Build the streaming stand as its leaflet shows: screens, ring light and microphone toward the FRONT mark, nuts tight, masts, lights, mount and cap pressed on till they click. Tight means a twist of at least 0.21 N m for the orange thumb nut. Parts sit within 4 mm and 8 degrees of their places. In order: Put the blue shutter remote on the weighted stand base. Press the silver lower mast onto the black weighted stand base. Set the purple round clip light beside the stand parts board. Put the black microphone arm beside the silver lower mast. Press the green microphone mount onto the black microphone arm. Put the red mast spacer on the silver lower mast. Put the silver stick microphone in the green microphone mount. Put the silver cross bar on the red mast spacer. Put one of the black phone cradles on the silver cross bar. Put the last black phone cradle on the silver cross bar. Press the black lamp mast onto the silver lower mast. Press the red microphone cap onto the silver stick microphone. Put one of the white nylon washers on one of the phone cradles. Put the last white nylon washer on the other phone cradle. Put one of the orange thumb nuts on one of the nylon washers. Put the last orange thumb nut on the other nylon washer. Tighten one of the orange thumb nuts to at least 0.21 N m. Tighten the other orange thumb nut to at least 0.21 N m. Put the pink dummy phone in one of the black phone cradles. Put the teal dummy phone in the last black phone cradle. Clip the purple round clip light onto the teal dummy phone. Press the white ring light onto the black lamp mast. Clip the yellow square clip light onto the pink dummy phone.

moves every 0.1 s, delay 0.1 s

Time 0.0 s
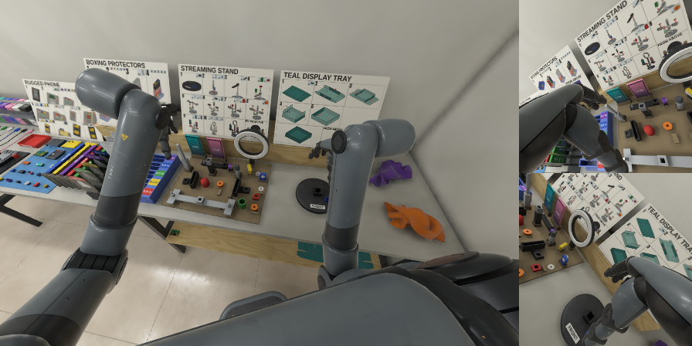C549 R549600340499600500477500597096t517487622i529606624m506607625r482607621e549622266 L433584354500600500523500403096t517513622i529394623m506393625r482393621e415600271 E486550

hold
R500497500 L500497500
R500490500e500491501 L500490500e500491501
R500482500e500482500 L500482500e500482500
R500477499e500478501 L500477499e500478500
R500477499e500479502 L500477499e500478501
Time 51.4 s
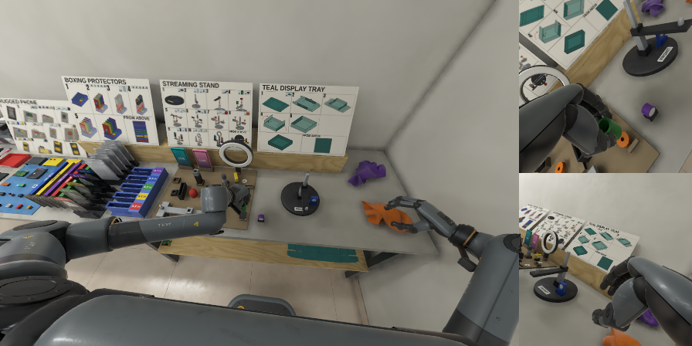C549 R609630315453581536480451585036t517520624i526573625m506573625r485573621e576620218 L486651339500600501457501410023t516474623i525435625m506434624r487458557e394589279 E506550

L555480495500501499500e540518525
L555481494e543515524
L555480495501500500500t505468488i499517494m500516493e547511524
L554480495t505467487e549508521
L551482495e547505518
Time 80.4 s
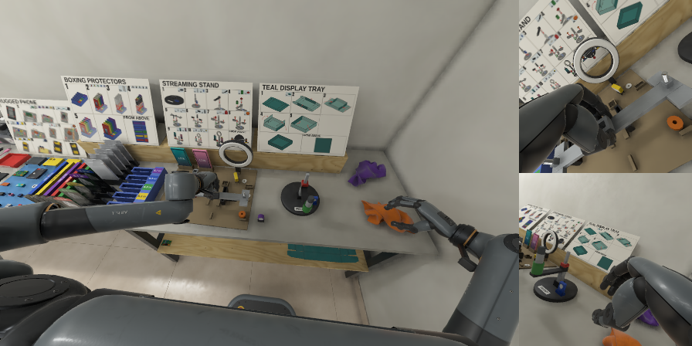C549 R609630315453581536480451585036t517520624i526573625m506573625r485573621e576620218 L459638346500600501488501401020t516471623i525435625m506435624r487458557e379564273 E506550

L558482510500499500500
L559482510e541525541
L559482510e544518540
L558482510500500500500e547514537
L558482509500499500500e550510534
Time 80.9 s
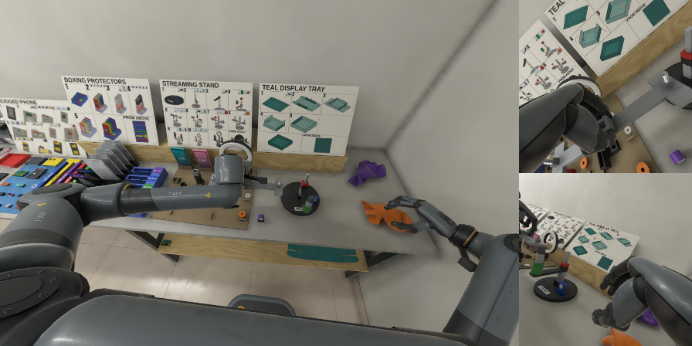C549 R609630315453581536480451585036t517520624i526573625m506573625r485573621e576620218 L491629351500600501489501401020t516472623i525435625m506435624r486458557e399579294 E506550

L558481509e553505531
L558481510e554501526
L558482510e556497522
L557482509500499500500e556493518
L555483509e554490514
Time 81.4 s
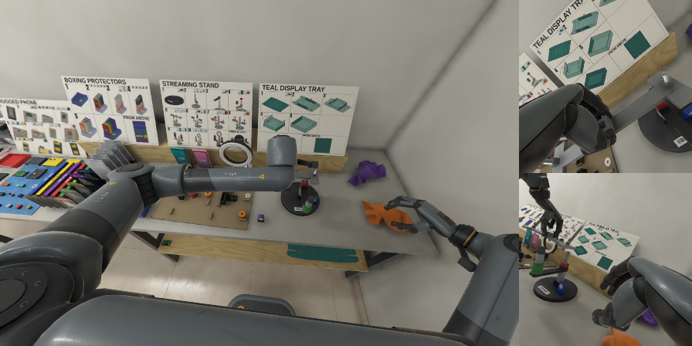C549 R609630315453581536480451585036t517520624i526573625m506573625r485573621e576620218 L524619356499600500490500400020t516472623i525435625m506435624r486458557e429581310 E506550

L550487509e549490508
L544494507501500499500e543492503
L533504505e533496499
L519514503e519502497
L508517502e508505497
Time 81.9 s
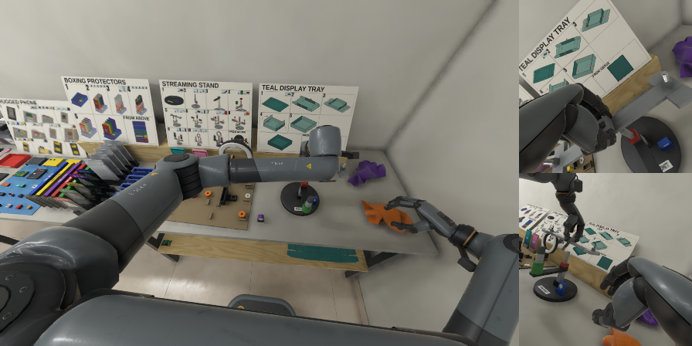C549 R609631315453581536480451585036t517520624i526573625m506573625r485573621e576620218 L548617359499600500491500400020t516472623i525435625m506435624r486458557e455577313 E506550

L501515502e502506497
L499510501e499504498
hold
hold
hold
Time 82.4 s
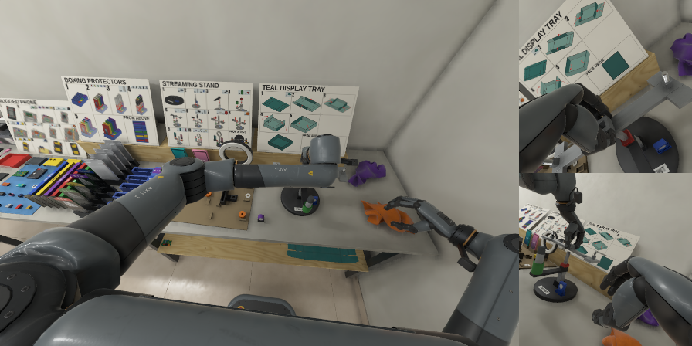C549 R609630315453581536480451585036t517520624i526573625m506573625r485573621e576620218 L549623360499600501491501400020t516472623i525435625m506435624r486458557e458579312 E506550

hold
L499501499501499499500
L499502499502499498500
L500503499502499499500
L500503499
L500504500
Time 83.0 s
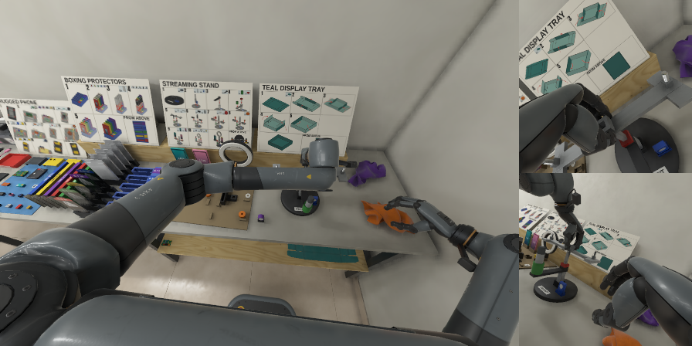C549 R609630315453581536480451585036t517520624i526573625m506573625r485573621e576620218 L549624360501600503493503400020t516472623i525435625m506435624r486458557e457580312 E506550

L500505500
L499510499
L499515499
L500517500
L500517499
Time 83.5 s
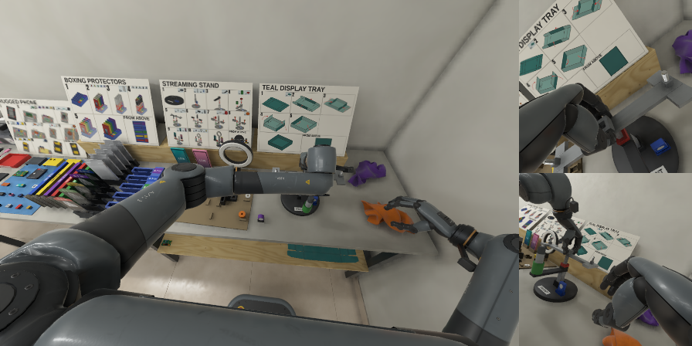C549 R609630315453581536480451585036t517520624i526573625m506573625r485573621e576620218 L549630360501600503493503400020t516471623i525435625m506435624r486458557e457582311 E506550

L500517499
L500516499
L500512499e500502499
L500506499
hold
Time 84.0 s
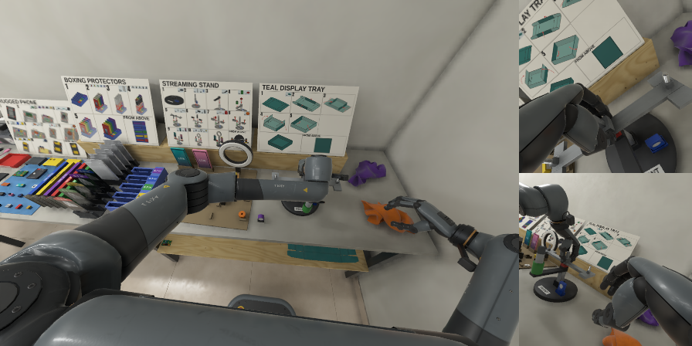C549 R609630315453581536480451585036t517520624i526573625m506573625r485573621e576620218 L549639360501600503492503400020t516471623i525435625m506435624r486458557e458584309 E506550

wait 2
Lt503478493i499513496m500511496
Lt501492498i500504499m500504499
Lt500501500i500499500m500499500
L500499499t500501500i500499500m500499500
Lt500502500i500499500m500498500
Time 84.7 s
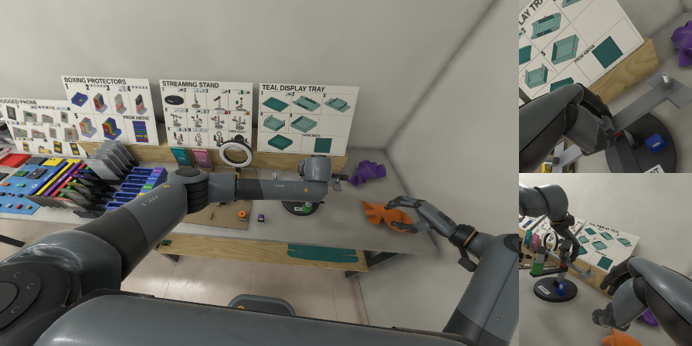C549 R609630315453581536480451585036t517520624i526573625m506573625r485573621e576620218 L549639360501600503493503400023t516473623i525433625m506433625r486458557e458584309 E506550

L500497500t500502500i500498500m500498500
L500492500t500506500i500495500m500495500r500501502
L499485500t501508500i501491499m500492499r500501505
L499475500i501494499m500494499r500502506
L499466500i500497500m500497500r500501506
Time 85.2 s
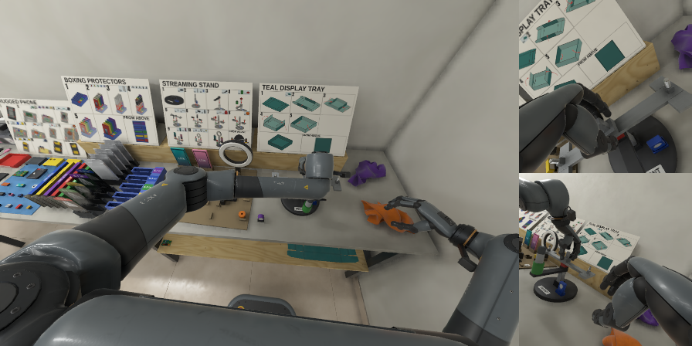C549 R609630315453581536480451585036t517520624i526573625m506573625r485573621e576620218 L549634360501600503493503400037t517480623i526426625m506426624r487459560e458583310 E506550

L496457501500499500500t500501500r500501505e495484509
L489453501500496499500e490483509
L471462501500490497500r500500502e477493505
L453479501500484495500e464505500
L443499501500481494500e457514493
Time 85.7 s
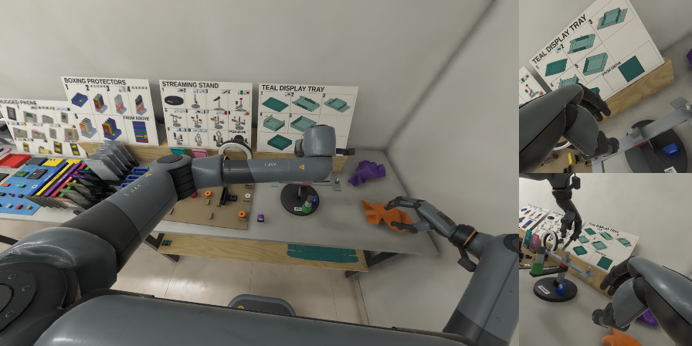C549 R609630315453581536480451585036t517520624i526573625m506573625r485573621e576620218 L540613360505600504504504400040t517482623i526425625m506425624r487460566e451578314 E506550

L441513501500480494500e456519487
L441518500501480494500e456519483
L442519499501480494500e457517480
L442519500502479494500e459514478
L441520500502479495500e461513475
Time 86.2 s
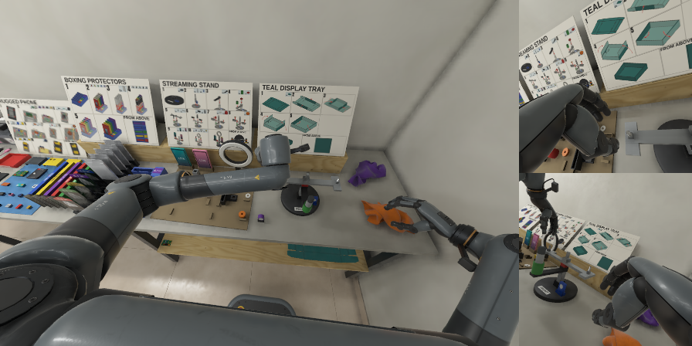C549 R609630315453581536480451585036t517520624i526573625m506573625r485573621e576620218 L508619361516598509540502409040t517482623i526425625m506425624r487460566e427586306 E506550

L441519499503480495500e463510473
L442519499503480495500e465508472
L443519499504480495500e468506471
L443519499504480496500e470503471
L443518499505480496500e473501471
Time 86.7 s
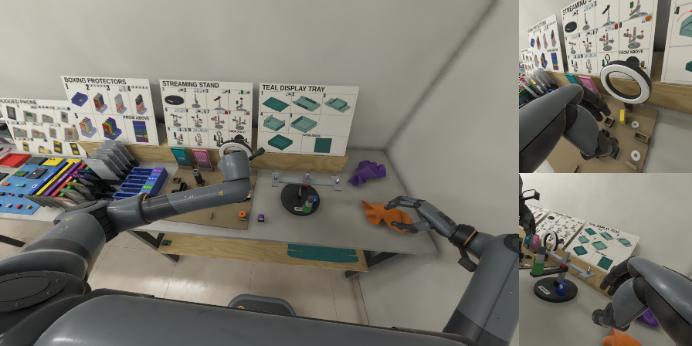C549 R609630315453581536480451585036t517520624i526573625m506573625r485573621e576620218 L476629361520595523572501431040t517482623i526425625m506425624r487460566e406592291 E506550

L443518500505480496500e476500472
L444519499505480497500e479499473
L444519499506480498500e482498475
L444518499506480498500e485498476
L445518499506481498500e487498479
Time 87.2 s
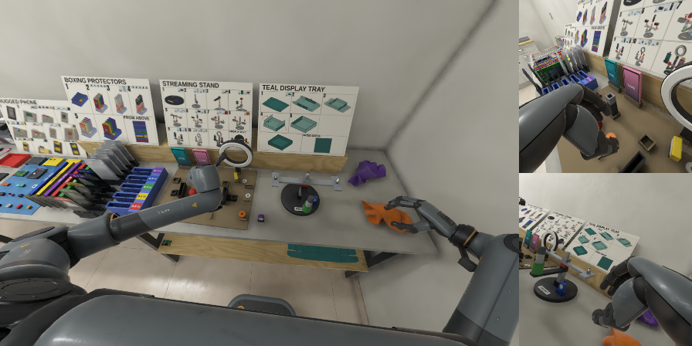C549 R609630315453581536480451585036t517520624i526573625m506573625r485573621e576620218 L444640362515591540593501463040t517482623i526425625m506425624r487460566e393591276 E506550

L447518500506481499500e490499482
L450517500506482499500e494500485
L457516500505484499500e498504486
L464516500505487500500e504513485
L473517499504490501500e508518486
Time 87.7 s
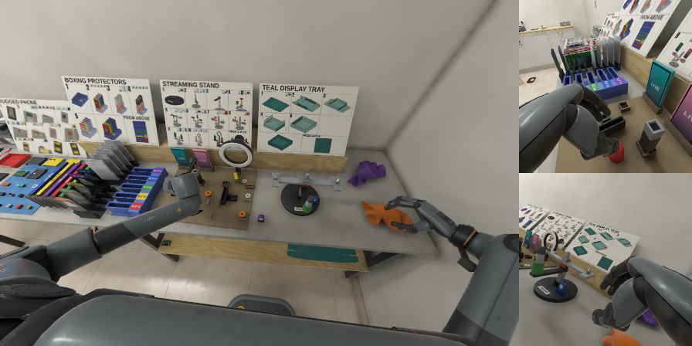C549 R609630315453581536480451585036t517520624i526573625m506573625r485573621e576620218 L417649363503585552600499495040t517482623i526425625m506425624r487460566e389591266 E506550

L482517499502493501500e510518489
L491514500501496500500e508512494
L497511500501499500500
hold
L500502500
